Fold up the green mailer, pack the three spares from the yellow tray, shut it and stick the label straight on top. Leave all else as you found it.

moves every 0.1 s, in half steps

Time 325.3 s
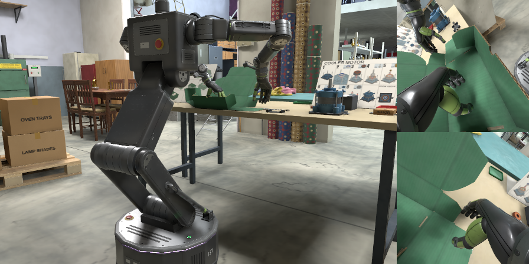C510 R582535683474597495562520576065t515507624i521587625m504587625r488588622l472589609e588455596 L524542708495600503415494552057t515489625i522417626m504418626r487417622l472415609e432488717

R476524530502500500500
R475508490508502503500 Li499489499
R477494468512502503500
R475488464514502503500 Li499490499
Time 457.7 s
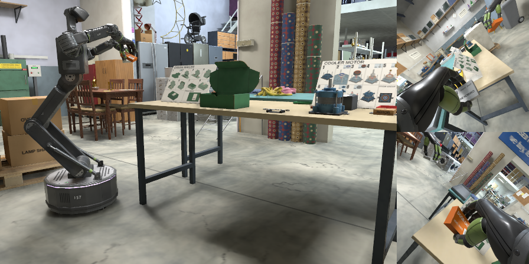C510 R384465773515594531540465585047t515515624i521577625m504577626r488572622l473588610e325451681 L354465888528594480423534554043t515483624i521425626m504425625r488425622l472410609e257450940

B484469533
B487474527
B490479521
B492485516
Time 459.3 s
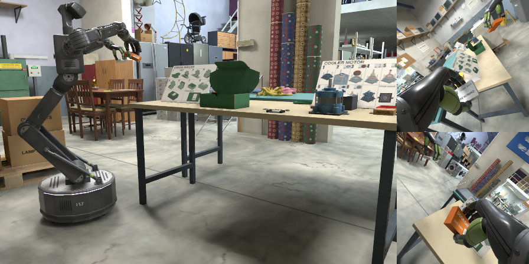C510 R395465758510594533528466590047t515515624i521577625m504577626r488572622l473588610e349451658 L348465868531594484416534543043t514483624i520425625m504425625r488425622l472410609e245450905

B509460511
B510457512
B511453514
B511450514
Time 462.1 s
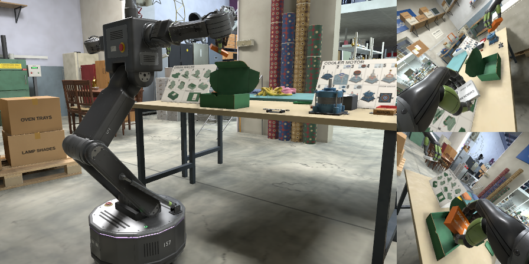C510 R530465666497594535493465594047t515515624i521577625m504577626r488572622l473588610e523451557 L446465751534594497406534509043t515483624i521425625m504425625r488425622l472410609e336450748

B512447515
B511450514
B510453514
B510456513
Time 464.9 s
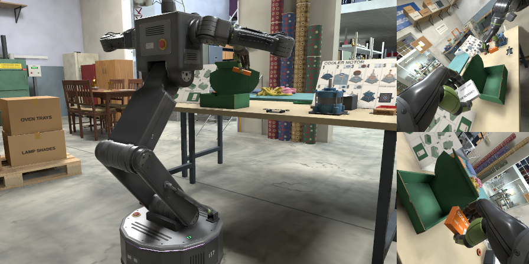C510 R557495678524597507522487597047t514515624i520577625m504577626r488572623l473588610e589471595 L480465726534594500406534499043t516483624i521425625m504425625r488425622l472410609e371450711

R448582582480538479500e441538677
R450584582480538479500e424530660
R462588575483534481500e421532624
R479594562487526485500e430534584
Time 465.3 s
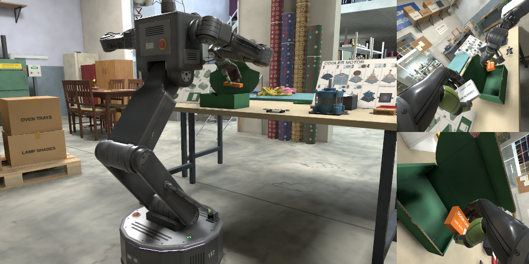C510 R548511694535593487544496590047t514515624i520577625m504577626r488572623l473588610e574478628 L480465727534594500406534499043t516483624i521425625m504425625r488425622l472410609e371450711

R493594539493514490500e451536542
R501588516e475538508
R504580504e486534495 Lt499483497i500509499
R504570498
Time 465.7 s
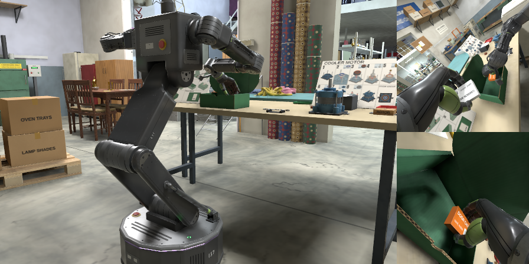C510 R547533701539590479552497585047t514515624i520577625m504577626r488572623l473588610e567486632 L480465726534594500406534499043t515483624i521425625m504425625r488425622l472410609e371450711

R500554498t501518497i500492499
R500540498
R500524498
R500510496
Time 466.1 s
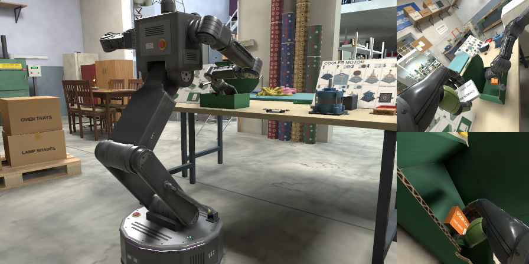C510 R547541701540590480552496586047t515515624i521577625m504577626r488572622l473588610e565490631 L480465726534594500406534499043t515483624i521425625m504425625r488425622l472410609e371450711

hold
hold
Rt500517497m500494498r500497500
Rt500508499i500496500m500497499r500499500
Rt500499500i500501500m500501500r500501500l500501500
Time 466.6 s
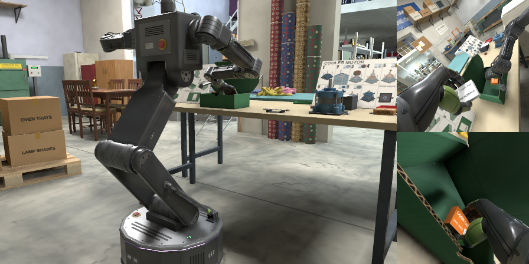C510 R547542701540590480552496586048t515515624i520577626m503577625r488572622l473588610e565490631 L480465726534594500406534499043t515483624i521425625m504425625r488425622l472410609e371450711

Rt500498500i500503500m500502500r500503500l500502499
Rt500496500i500505500m500504500r500505500l500504499
Rt501490500i500511500m500511500r501518500l500509496
R502506496t501488500i501512500r501519500l500506498
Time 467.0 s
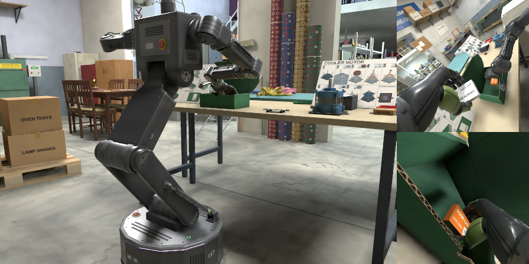C510 R547542701539590480552496586061t514509624i520583625m503586626r488584622l473595607e565490631 L480465726534594500406534499043t515483624i521425625m504425625r488425622l472410609e371450711

Rt501489500i502513500m501506500r500511499l500502500
Rt502492500r499502500l500496502
Ri502506499l500495502
Rt502498500r500498500
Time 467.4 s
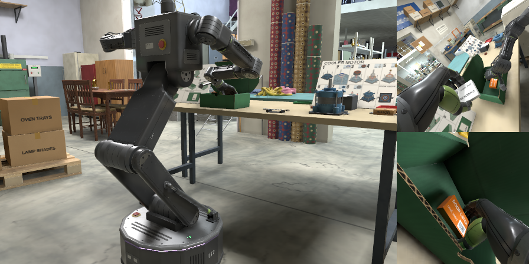C510 R547542701539590480551496586075t513501624i521593625m504589626r487590622l472592608e565490631 L480465726534594500406534499043t515483624i521425625m504425625r488425622l472410609e371450711

Rt502508500i500497500m500498499
Rt502516500i500491501m500496499
Rt502521500i500488501m500495500
Ri500489500m500497500
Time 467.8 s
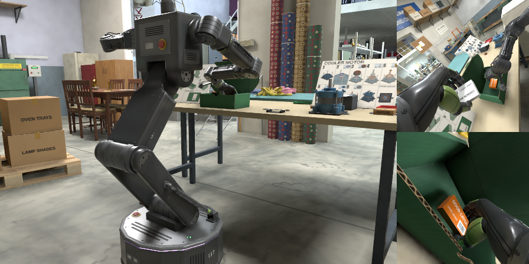C510 R547542701539590480551496586056t513516624i520588625m504584625r488589621l472591608e565490631 L480465726534594500406534499043t515483624i521425625m504425625r488425622l472410609e371450711

Rt502508499i500491500m500496500r500495500l500498501
Rt502497500i501497500m500502500r499500500l500499500
R502490494t502501500i501494500m500494500r499488500l500487501
R499468492t502500500i501495500m500495500l500488500
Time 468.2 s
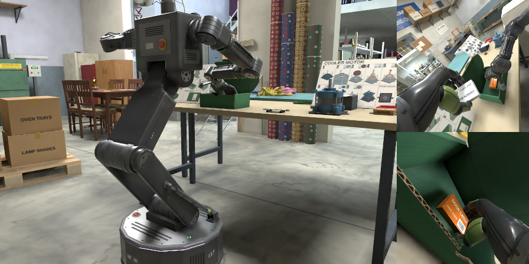C510 R547540701539590480551497586051t515517624i521582625m504581625r487582621l473581611e565490631 L480465727534594500406534499043t515483624i521425625m504425625r488425622l472410609e371450711

R497434492t500496500i500498500m500496500
R493404488m500499500r500496500e515458513
R498388478502498502500e526450502
R505386463504490506500t500492500i500506500m500509500r500511500l500504501e539452481
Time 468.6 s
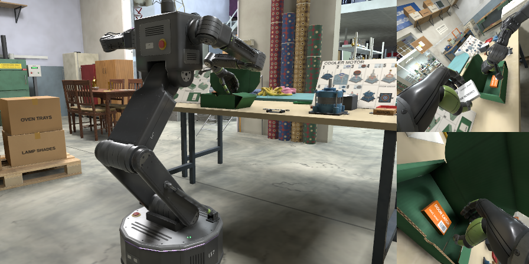C510 R546520698538591482550496586053t515513624i521582625m504580625r487576621l473578609e569482632 L480465726534594500406534499043t515483624i521425625m504425625r488425622l472410609e371450711

R522396442509480511500t500492500i500507500r500512500l501510500e560456441
R538404423515470515500r500511500l501509500
R547410412517464519500
R547412410518460521500
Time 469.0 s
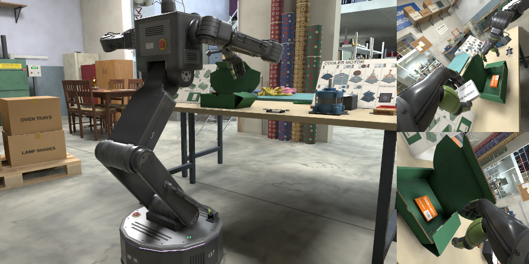C510 R554500683529596501529490595068t515506624i521588625m504588625r487589622l473588609e584474611 L480465726534594500406534499043t515483624i521425625m504425625r488425622l472410609e371450711

R547412410520460521500l499503499 L521522492498488504500
R547412410519462519500 L553558486493472511500
R547414412519462519500 L575578478491462513500
R548416416520462521500 L581580478491460513500
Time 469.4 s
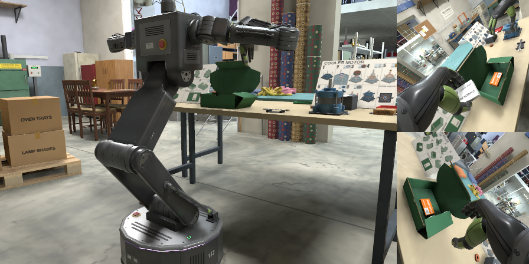C510 R564481665513597520503479598069t515505624i521588625m504588625r487589622l472591608e589464570 L492478723527596502406526478043t515483624i521425625m504425625r488425622l472410609e379451718

R546418420520464521500l500499500 L577576478493462511500
R544420424519466519500 L573572480493464511500
R539428435517472517500l500499501 L571572480493464511500
R525454462511484509500l501499501 L573578482493460511500e627532540
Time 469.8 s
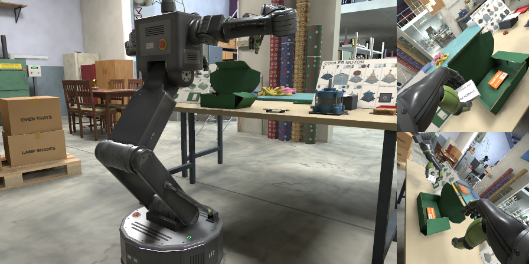C510 R572466650495594533484467593069t515505624i521588625m504588625r487589622l472590609e579452542 L508495719518598501414517451043t515483624i521425625m504425625r488425622l472410609e401456730

R509482489504494504500 L579584482493458513500e641540529
Rl500501500 L581586484491458513500e645546513
L577588486491460513500e634548498
R500498498 L562590493495470508500e597548488
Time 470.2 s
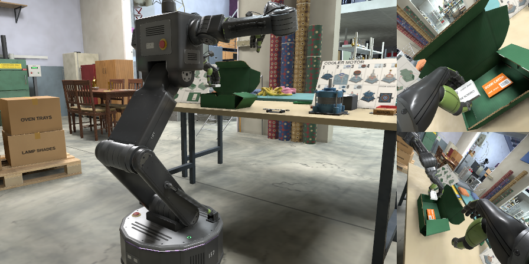C510 R572466650494594533483466593069t515505624i521588625m504588625r487589622l473591609e578452541 L525515716509600498431505428043t515483624i521425625m504425625r488425622l472410609e431466734

L544592503498482504500
L521588506500492502500
L504578506
L498568504
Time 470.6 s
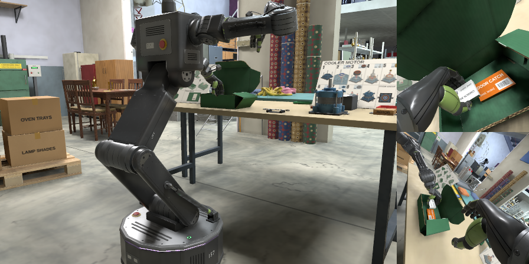C510 R572466650494594533483466593069t515505624i521588625m504588625r487589622l473591609e577452541 L529533716507600498435503424043t515483624i521425625m504425625r488425622l472410609e439476731

L498558502e501524492
L498544500
L498532498
L496528498
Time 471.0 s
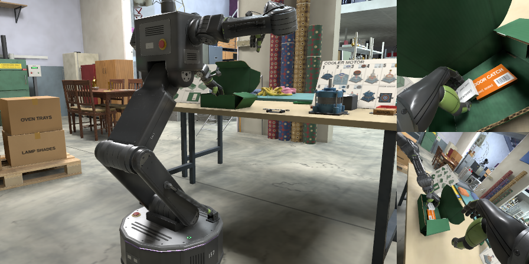C510 R572465649494594534483466592069t515505624i521588625m504588625r487589622l473591609e577452541 L530539717509600500435505424043t514483624i521425625m504425625r488427621l472410609e439480729

Lt502482497r500501500
hold
hold
Lr500502500
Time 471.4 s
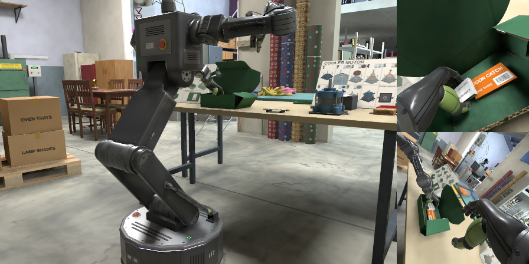C510 R572466650494594533483466593069t515505624i521588625m504588625r487589622l473591609e577452541 L530541717508600499435504424043t514483624i521425625m504425625r488425621l472410609e439480729

hold
R494496502 Li500509498m500506499
Lt501490498i500508498m500505499
Li500508499m500505500r500501500
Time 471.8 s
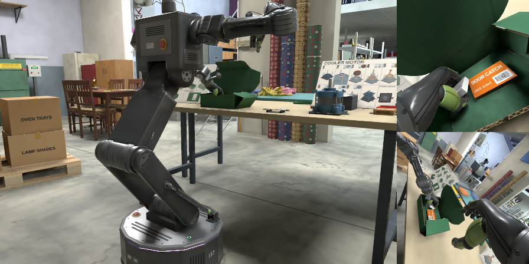C510 R572466650494594533483466593069t515505624i521588625m504588625r487589622l473591609e578452541 L529543717507600498435504424018t516466621i521435624m504431624r488427621l472410609e439481729

Lm500504500r500501500
Lt500496500i500506499m500504500r500501500
Lt500496500r500501500
Lt500499500i500501500m499500500
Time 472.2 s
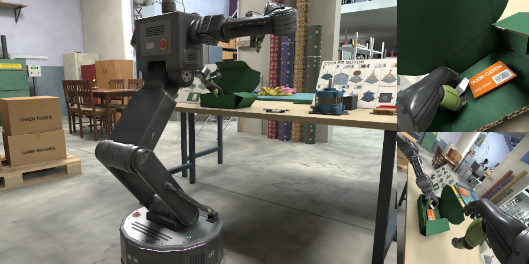C510 R572465650494594534483466593069t515505624i521588625m504588625r487589622l473591609e578452541 L529543716507600499435504424011t516463621i521439623m504436624r488428621l472410609e439481729

Lt500502500i500497501m500497500r500499500
Lt500505500i500495501m500495500r500497500l500498499
Lt500507500i500494500m501494500r500494500l500496498
Lt499515502i500486501m500488501r500488500l500492497
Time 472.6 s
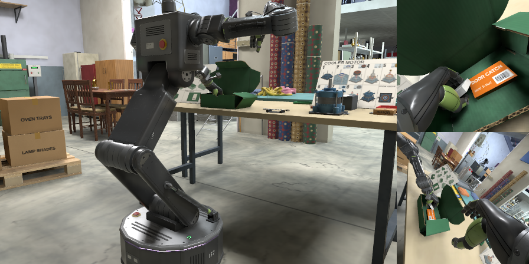C510 R572465650494594534483466593069t515505624i521588625m504588625r487589622l473591609e578452541 L529542717507600499435504424023t516469621i521433624m504429624r488423621l473410609e439481729

Lt499522503i500481501m500483501r500486500l499487494
Lt499520503i500484501r500492500l499491496
Lt500517501m500492500l500497499
L496502498t500514500i500497500l500502501
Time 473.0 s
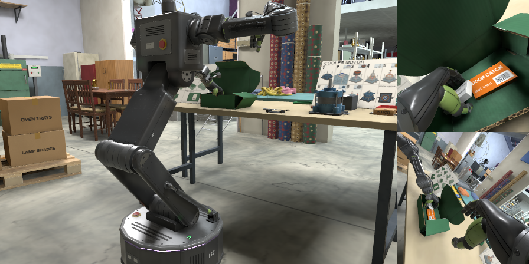C510 R572466650494594534483466593069t515505624i521588625m504588625r487589622l473591609e578452541 L529542717507600498435504424061t515490624i521414625m504414625r488413621l472401605e439481729

Lt500512499l500505502
R496496500 Li500499500l500507503
Ll500507503
hold
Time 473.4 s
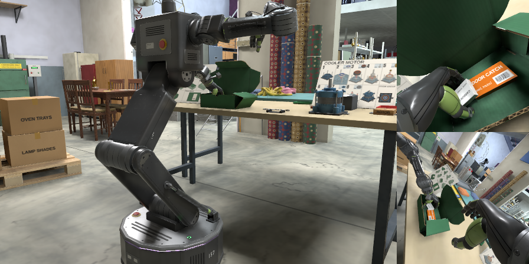C510 R572465650494594533483466593069t515505624i521588625m504588625r487589622l473591609e578452541 L529542717507600498435504424069t515498624i521413625m504413625r488413621l472409609e439481729

hold
L496488498t501501501
L496468498t501500501
L496438496t500496501
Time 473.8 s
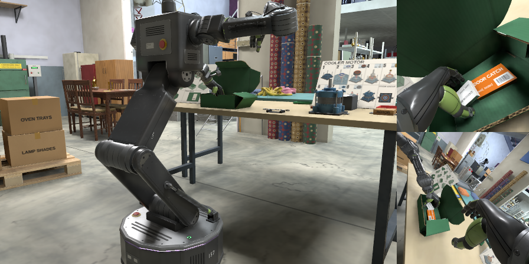C510 R572465650494594533483466593069t515505624i521588625m504588625r487589622l473591609e578452541 L529538716507600498435504424070t516499625i521413625m504413625r488413621l472411609e439480729

L491414491t500495500e499458514
L483396491500502498500e491446517
L471392494502508498500e473444518
L454396502504520496500e441446517
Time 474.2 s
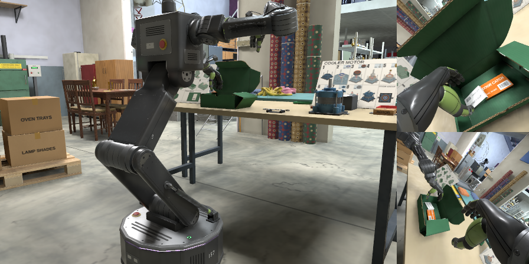C510 R572465650494594534483466593069t515505624i521588625m504588625r487589622l473591609e578452541 L525516715509600499432506427066t516494624i521413625m504413625r488413621l472411609e436469733

L435404509507532491500t499499500e403448512
L421408516509540487500e372450500
L415412517509542487500e358454485
L417412518509542487500e355456471
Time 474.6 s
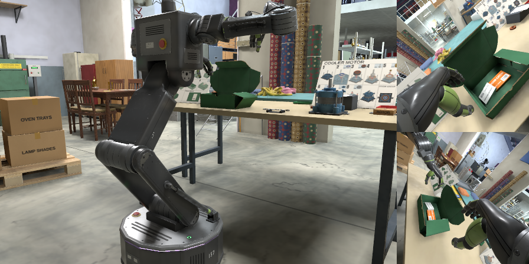C510 R572465650494594534483466593069t515505624i521588625m504588625r487589622l473591609e578451541 L509496719518598503415517450065t515493624i521413625m504413625r488413621l472411609e410458733

Re500504500 L419412518509542487500e362460454
L419410518507544487500
L419408520509544485500
L417412522509542485500
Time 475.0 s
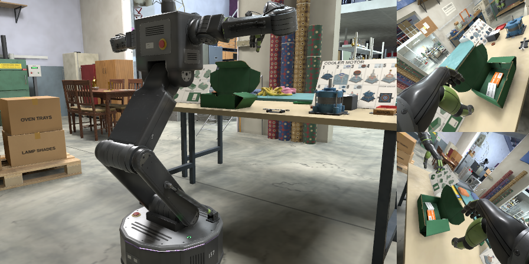C510 R572465650494594534483466593069t515505624i521588625m504588625r487589622l473591609e578452541 L491477723528596502406528481065t515493624i521413625m504413625r488413621l472411609e382451721

L419412522509542487500
L441432517507532489500
L475468508
hold
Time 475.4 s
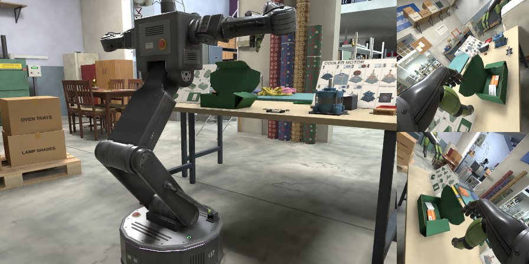C510 R572465650494594534483466593069t515505624i521588625m504588625r487589622l473591609e578452541 L481465725534594501406534500065t515493624i521413625m504413625r488413621l472411609e372450712

R502500500 L502500502498500500500
hold
hold
L518520495498488504500
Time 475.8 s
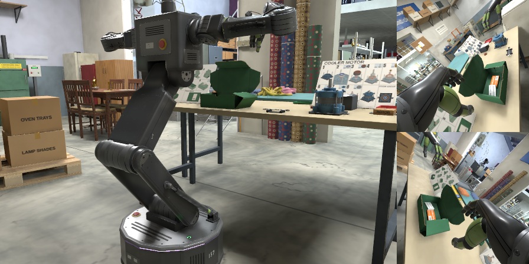C510 R572465650494594533483466593069t515505624i521588625m504588625r487589622l473591609e578452541 L482466726534594501406534498065t515493624i521413625m504413625r488413621l472411609e372450712

L549554484497470510500
L570576477495458514500
L576580476495456514500
L577578478495454514500
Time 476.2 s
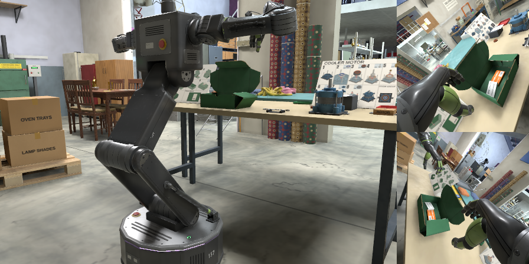C510 R572465650494594533483466593069t515505624i521588625m504588625r487589622l473591609e578452541 L496483721523597505408523469065t515493624i521413625m504413625r488413621l472411609e385452722

L575578480495454514500e631516562
L575578478495454512500e646520551
L575578478497454512500
L575580478497454514500
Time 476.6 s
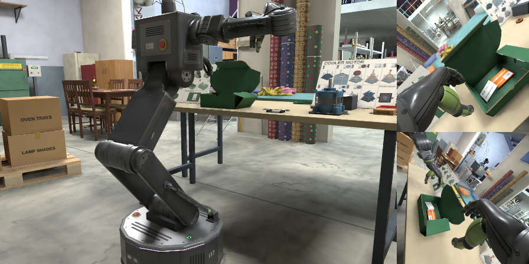C510 R572465650494594533483466593069t515505624i521588625m504588625r487589622l473591609e578452541 L512500717510599507422512439065t515493624i521413625m504413625r488413621l472411609e415457734

L575578480497454514500
L569584485497458512500
L558586492497466510500
L538586499498478506500e565542479
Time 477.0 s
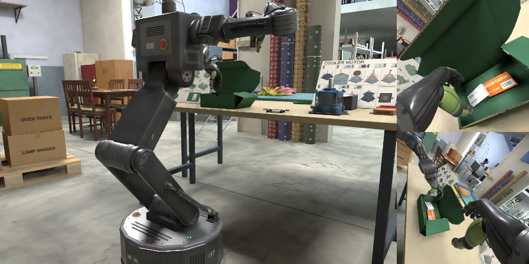C510 R572465650494594533483466593069t515505624i521588625m504588625r487589622l473591609e578452541 L526519714499600505442503419065t515493624i521413625m504413625r488413621l472411609e443467732

L516584505e527538484
L504574506e503536490
L498564502e501532490
L498552500
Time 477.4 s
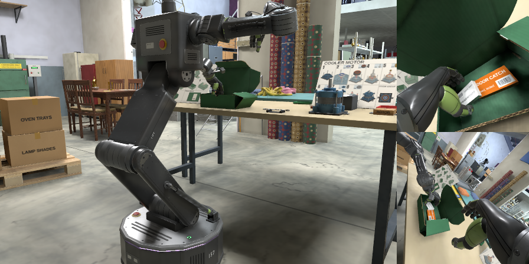C510 R572465650494594533483466593069t515505624i521588625m504588625r487589622l473591609e578452541 L528535715499600505443503418065t515493624i521413625m504413625r488413621l472411609e446475729

L498540500
L498524500
hold
L498500500
